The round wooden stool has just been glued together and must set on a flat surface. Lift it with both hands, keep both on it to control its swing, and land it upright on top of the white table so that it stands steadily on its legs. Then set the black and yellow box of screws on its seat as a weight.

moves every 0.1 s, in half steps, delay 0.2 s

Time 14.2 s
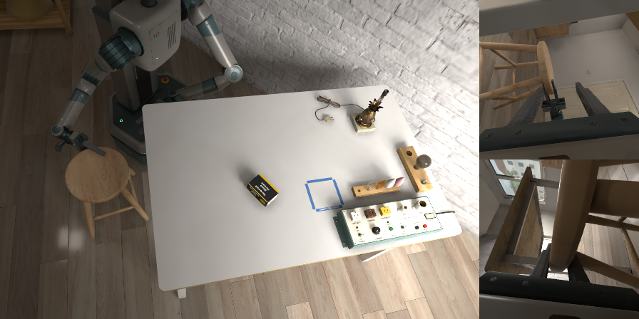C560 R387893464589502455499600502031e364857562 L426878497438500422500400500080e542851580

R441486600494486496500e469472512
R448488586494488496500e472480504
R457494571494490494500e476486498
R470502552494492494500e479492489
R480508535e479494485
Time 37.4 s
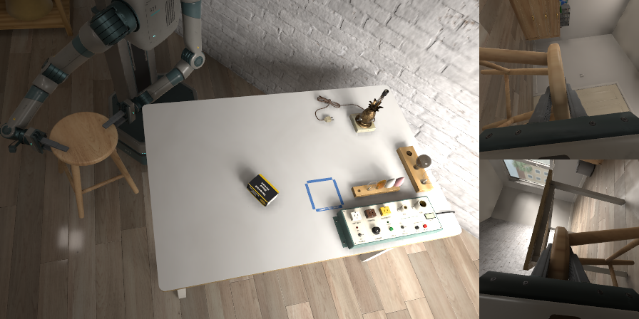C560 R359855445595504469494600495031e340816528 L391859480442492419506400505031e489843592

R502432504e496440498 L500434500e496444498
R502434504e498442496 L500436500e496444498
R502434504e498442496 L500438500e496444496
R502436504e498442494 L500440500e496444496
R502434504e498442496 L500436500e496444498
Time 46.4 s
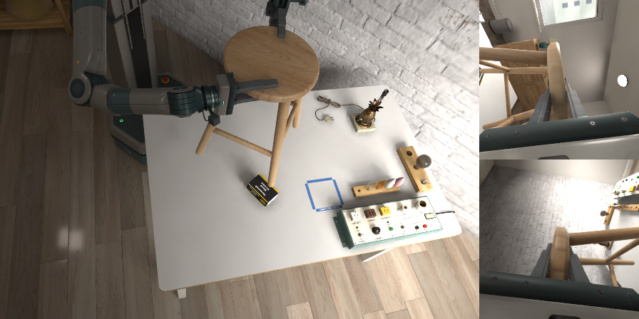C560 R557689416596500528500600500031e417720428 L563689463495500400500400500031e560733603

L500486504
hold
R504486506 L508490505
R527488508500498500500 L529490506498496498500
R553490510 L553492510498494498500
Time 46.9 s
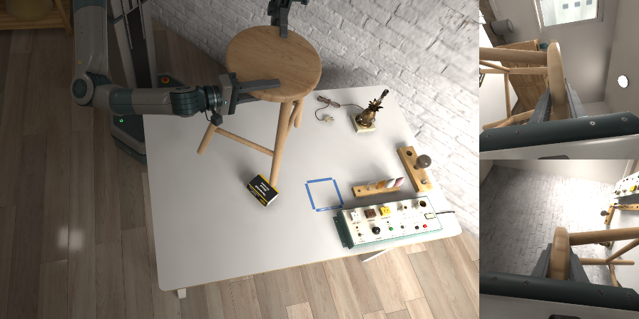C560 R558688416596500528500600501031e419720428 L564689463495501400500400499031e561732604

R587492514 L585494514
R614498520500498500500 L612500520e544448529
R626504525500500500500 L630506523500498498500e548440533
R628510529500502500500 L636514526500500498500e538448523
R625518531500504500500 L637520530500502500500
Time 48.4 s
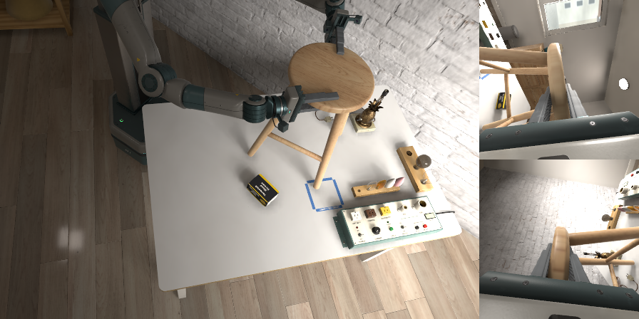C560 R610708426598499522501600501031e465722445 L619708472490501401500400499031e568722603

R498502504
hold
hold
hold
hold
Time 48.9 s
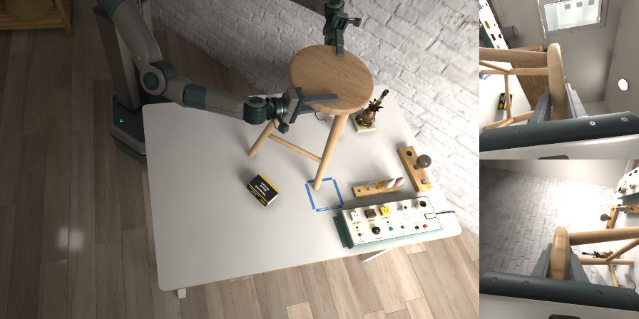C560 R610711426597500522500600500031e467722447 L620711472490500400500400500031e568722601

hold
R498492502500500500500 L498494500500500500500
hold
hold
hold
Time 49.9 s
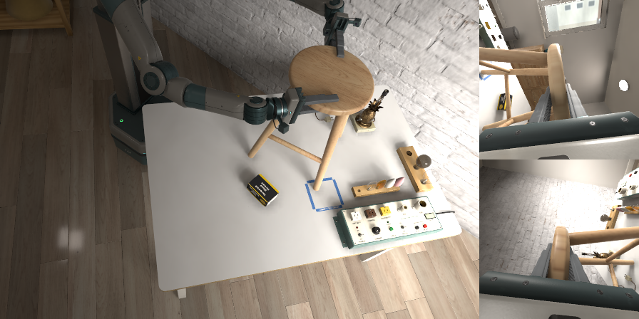C560 R611711426598500522500600500031e467722447 L620711472491500400500400500031e568723601

hold
hold
L496492504
hold
R494496504500500500540 L496496504500500500540
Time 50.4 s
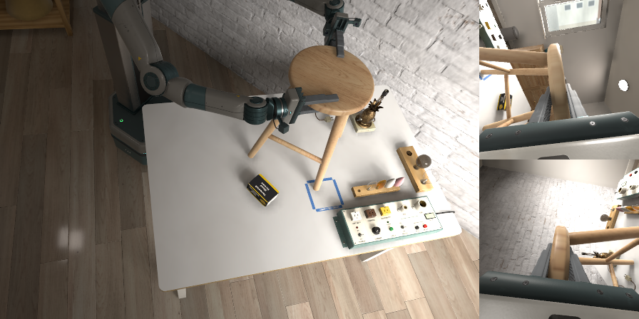C560 R611711426598500522500600500031e467722447 L620711472491500400500400500031e567723601

R494496502500500500540 L496496504500500500540
R494504504500500502540 L494500502500500500532
R498506500500500502537
hold
hold
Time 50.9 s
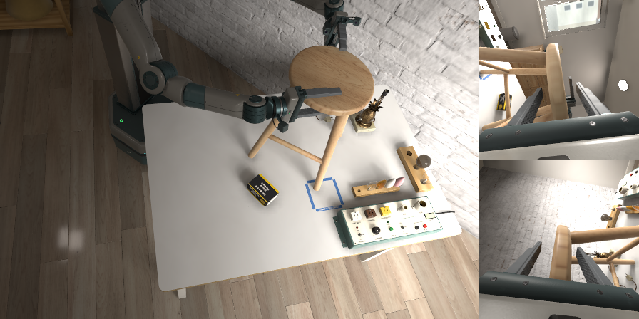C560 R610710426598500522500600500098e467722447 L620710472491500400500400500080e568722601

R484500501 L499500514
R458504495 L501504538
R423506485 L507506568500498498500
R390504478 L515502595500494498500
R375510467494498504500 L524496605500490498500
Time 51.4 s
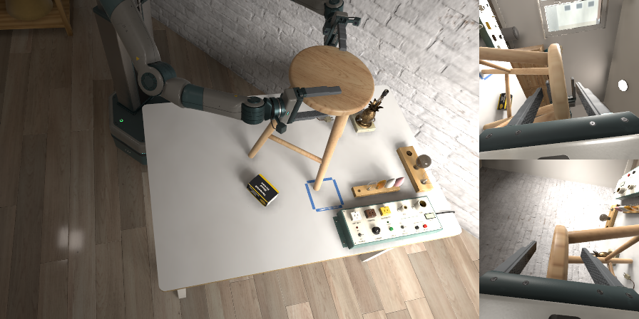C560 R608711426598500522500600500108e465722446 L620711474491500400501400500080e567723602

R376524451489500513500 L532492604500484500500
R395544435480500524500 L535490590500482500500
R418562424474502532500 L533492574500482500500
R440574418471502538500 L526494552500486500500
R454578417469502540500 L516496531
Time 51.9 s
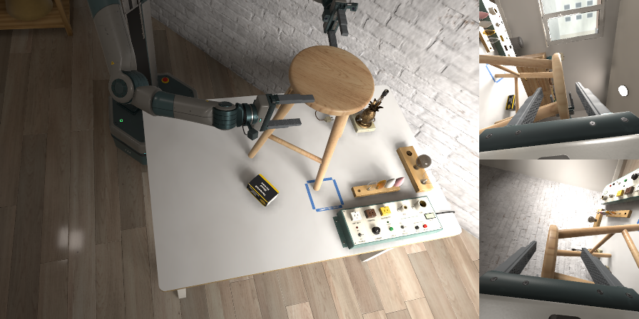C560 R586716416597509521492599494108e444725437 L626711493500500400500400500080e567726619

R462578419467502540500
R463580426467502540500
R463580436465502539500
R460578449461504537500e501472484
R461576463458504533500
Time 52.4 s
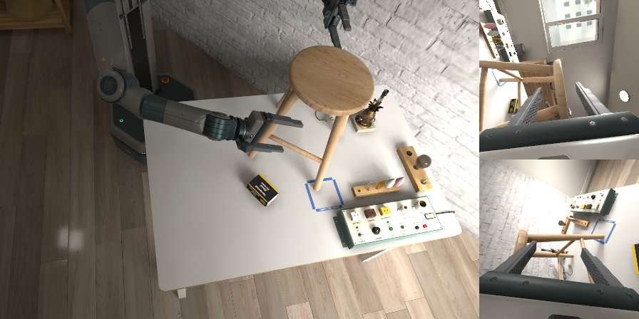C560 R578731402592535515469592475108e439715429 L629711498505500400500400500080e566727625

R460576477456504531500
R461576489456504529500
R460576499456504529500
R459574509456504529500
R457572519456504529500
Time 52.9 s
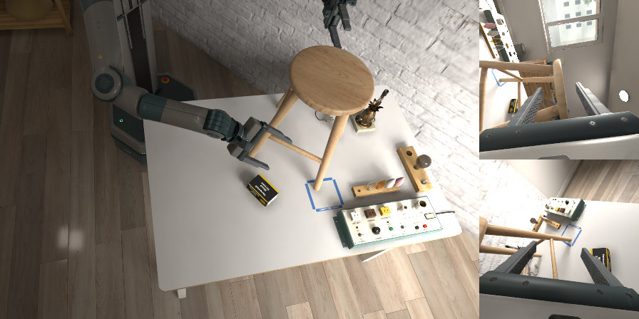C560 R570748394581559498448570451108e436712426 L629711498505500400500400500080e566727625

R458572529456502529500
R458572535456502529500
R459576537458502531500
R463582537460500533500
R468594530462500535500
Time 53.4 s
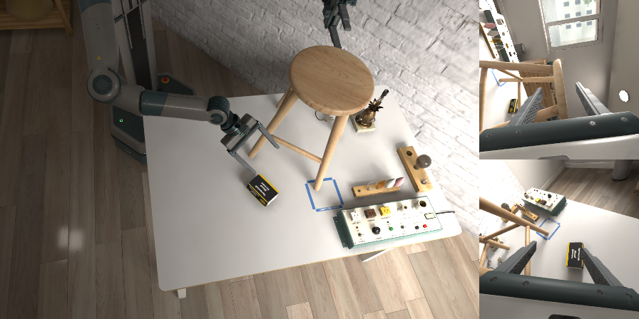C560 R562763398567570477435540435108e432714426 L629711498505500400500400500080e566727625

R478612524467498536500
R491620509472498534500
R508618495480498528500
R517602483487500519500
R523580478493500511500
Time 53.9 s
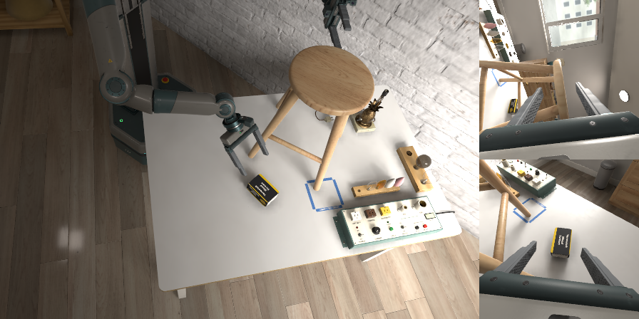C560 R557782403552576461431510429108e437722432 L629711498505500400500400500080e566727625

R519554481
hold
R504510494
R500500498500500500500
hold
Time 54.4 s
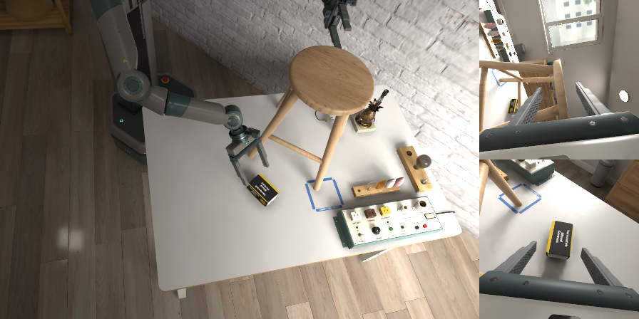C560 R561798399545578456430500428108e448726439 L629711498505500400500400500080e566727625

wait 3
L496496500
hold
hold
L496496500
R498498502
hold
hold
R508512493500504500500
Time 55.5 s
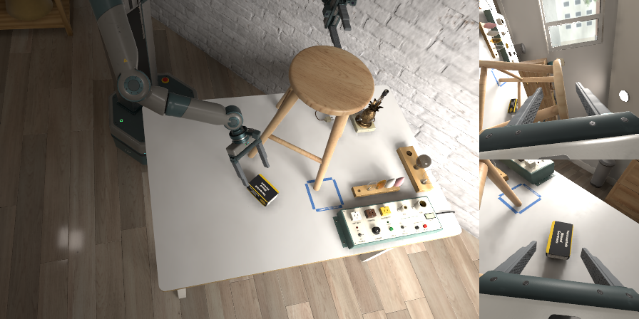C560 R561798399545578457430500428108e448726439 L628710498505500400500400500080e566727625

R517530483500508500500
R528548472
R534558467
R534562466
R532558468
R526546472
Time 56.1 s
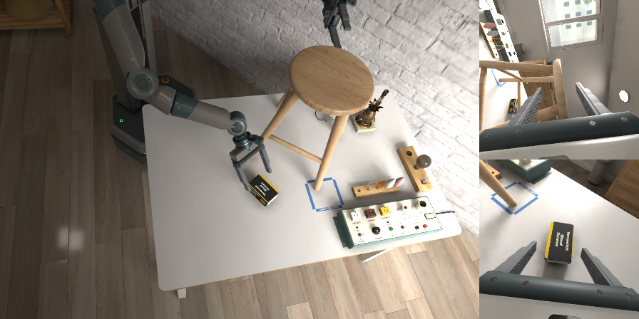C560 R565805395543578455428500431108e456727444 L629710498505500400500400500080e566727625

R519534479
R509518487
hold
hold
hold
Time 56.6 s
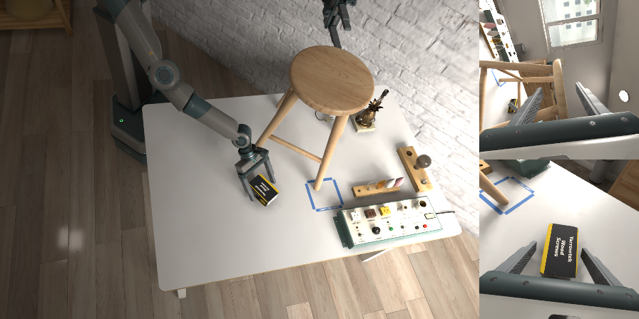C560 R571815390543578455428500431108e471725453 L629711498505500400500400500080e566727625

R496496502
hold
R496496502500500500460
R496496502500500500460
R496496502500500500460
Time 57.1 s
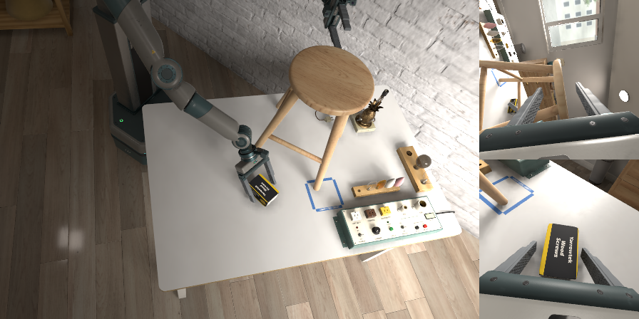C560 R571815389543578455428500431108e472724453 L629711498505500400500400500080e566727625

R496496504500500500460
R496496504500500500490
R496496504500500500490
R496496504500500500490
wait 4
R496470500
R496440498
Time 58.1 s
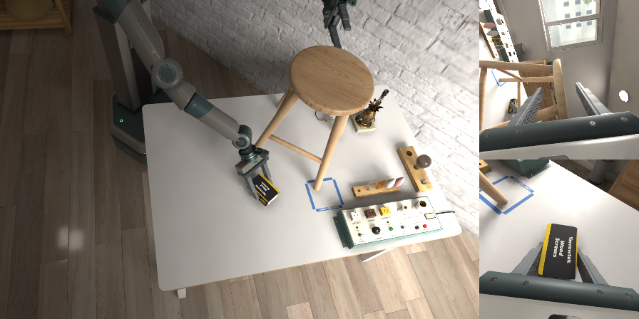C560 R571815389543578455428500431072e473724454 L628710498505500400500400500080e566727625

R498398494500498498500
R497368492500496498500
R498346494500494498500
R498338494500492498500e459446431
R500336496500492500500e467438438
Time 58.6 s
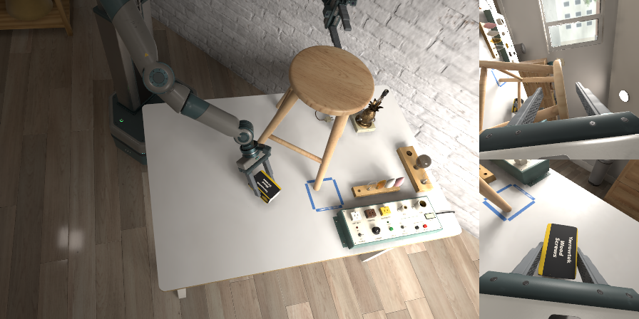C560 R571804389543578455428500430072e465723446 L629711498505500400500400500080e566727625

R502338496500492500500e478436445
R502338498500492500500e485434453
R504338498500490498500e489436459
R502338500500490498500e493434462
R504338504500490498500e500430466
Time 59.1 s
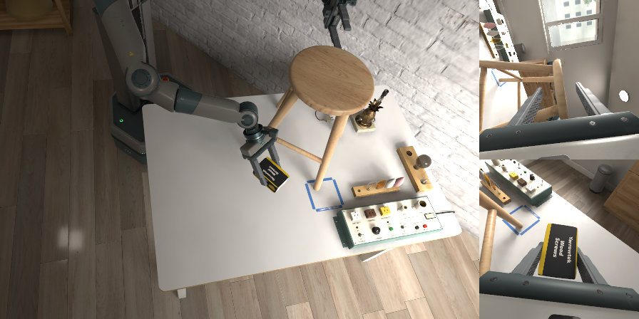C560 R571777388545579457431500427072e457712433 L629711498505500400500400500080e566727625

R506336506500490500500
R511336511500488500500
R513338515498486500500
R518338521498486498500
R520340529498484498500
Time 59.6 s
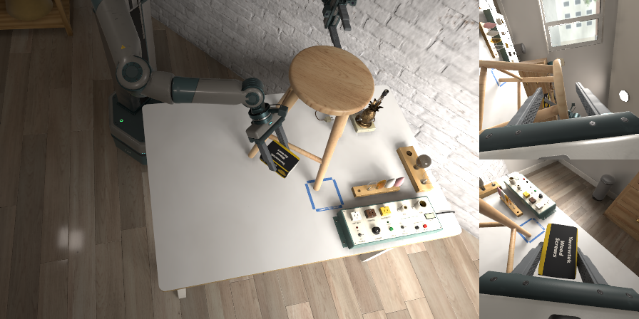C560 R572744388548579461437500423072e455698426 L628710498505500400500400500080e566727625

R525342534500484498500
R529346542500482498500
R534350550500482498500
R540358561500480500500
R545366571500478500500
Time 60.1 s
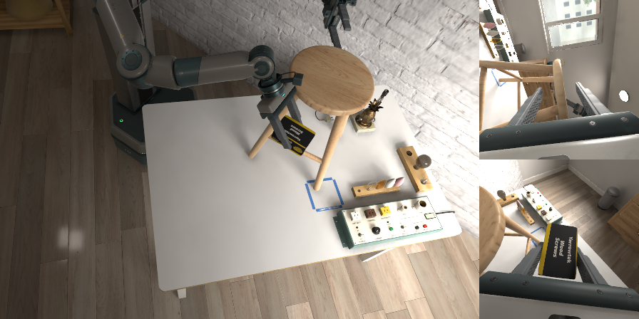C560 R577714393552578466445500416072e459684424 L628710498505500400500400500080e566727625

R554380584500476500500
R563394598500474498500
R570420611500474498500
R577444623500472498500
R579472629498474498500
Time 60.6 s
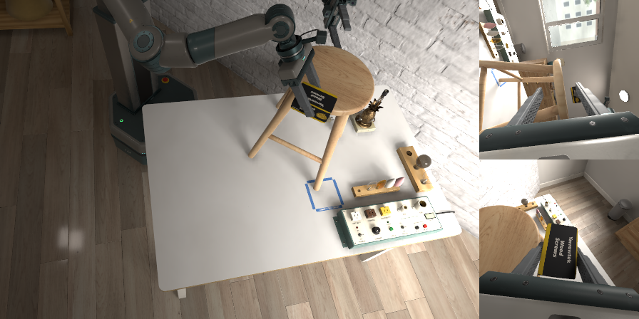C560 R585691405556579474457500410072e470670427 L629711498505500400500400500080e566727625

R582490630498474498500
R580510631500476498500
R577524627500478498500
R564546610500484500500
R550564587500488500500
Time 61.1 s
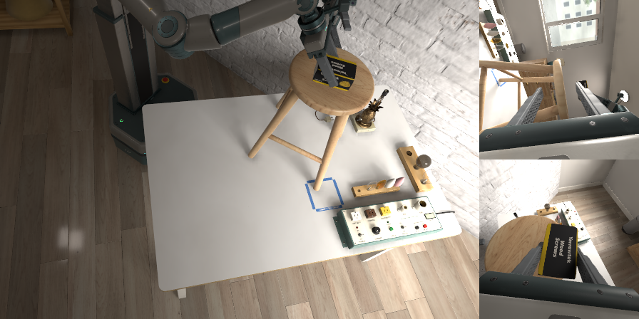C560 R601684429560578484474500403072e484666437 L629711498505500400500400500080e566727625

R532572558
R516568533
R505552516500498498500
R498538506
R496522504
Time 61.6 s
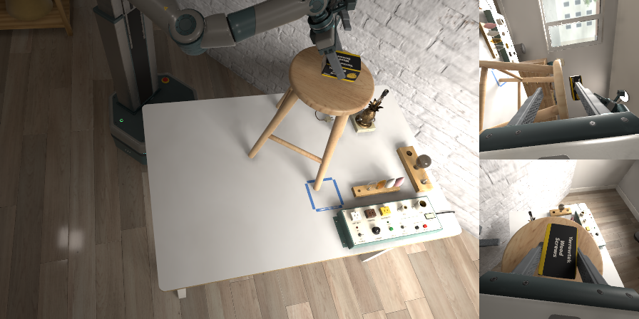C560 R614695448561579490484500401072e492672445 L629711499505500400500400500080e566727625

R494514502
R494506502
hold
hold
hold
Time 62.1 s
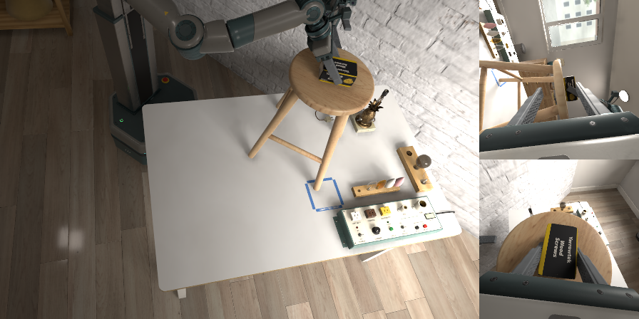C560 R614703449561578490484500401072e491676445 L629711498505500400500400500080e566727625

hold
R496500498500500500533
hold
hold
hold
R488488501 L496498506
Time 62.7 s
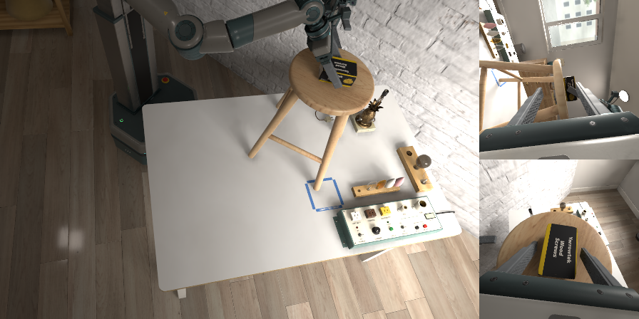C560 R614703449562578490484500401104e491676445 L629711499505500400500400500080e566727625

R472468504500500498500 L495498516
R450440508500500494500 L494496530
R431414511499500490500 L493496541
R419400514497500484500e444496450 L493496547
R415396514497500480500 L493498547
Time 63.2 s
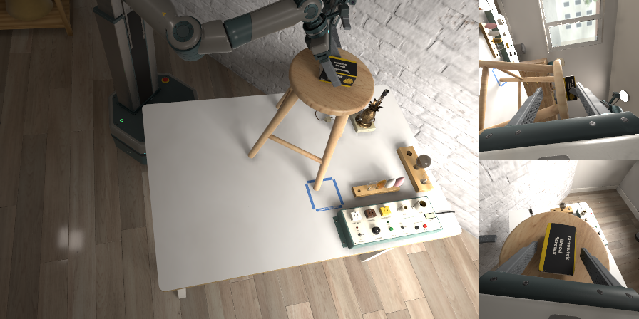C560 R611699449562578490484500401105e489675443 L629711500505500400500400500080e566727627

R423406514497500480500 L495498540
R433420511499500482500 L496496534
R450442508499500486500 L496498526
R470466504
L496498506
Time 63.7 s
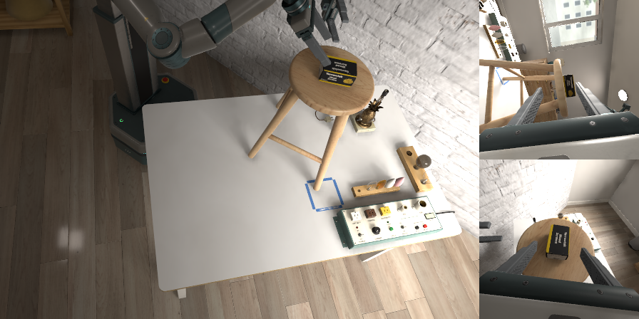C560 R597681452572569488484500401105e478674433 L628710509505500400500400500080e564727634

hold
R496496500
hold
hold
hold
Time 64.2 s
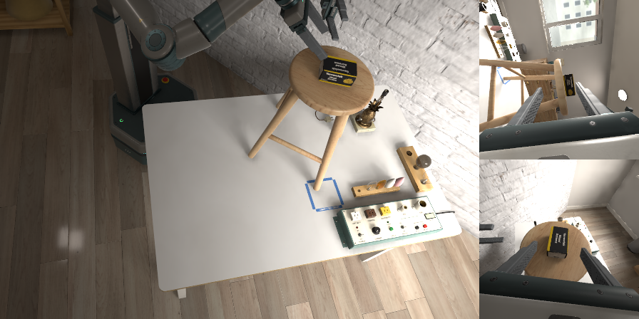C560 R593677452574566488484500401105e475674431 L628711511505500400500400500080e564728636

L496496500
R494498500
hold
hold
hold
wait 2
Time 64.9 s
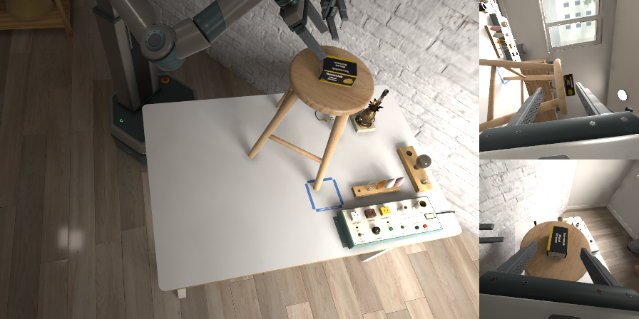C560 R593677452574566488484500401105e475674431 L628710511505500400500400500080e564727636

hold
hold
hold
hold
hold
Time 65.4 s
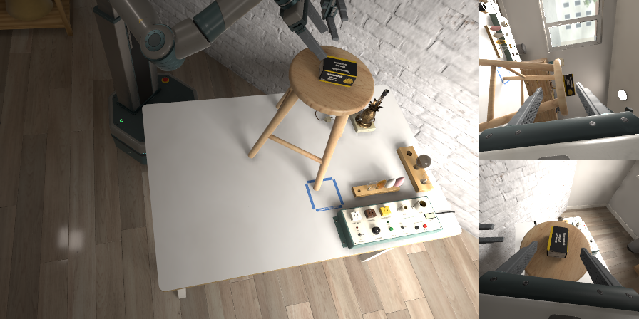C560 R593677452574566488484500401105e475674431 L628710511505500400500400500080e564727636

hold
hold
hold
hold
hold
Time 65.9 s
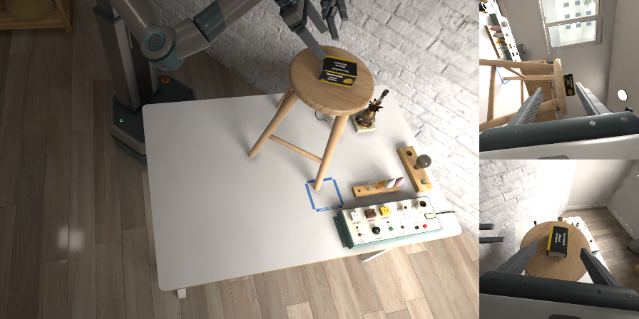C560 R593677452574566488484500401105e475674431 L628710511505500400500400500080e564727636

done
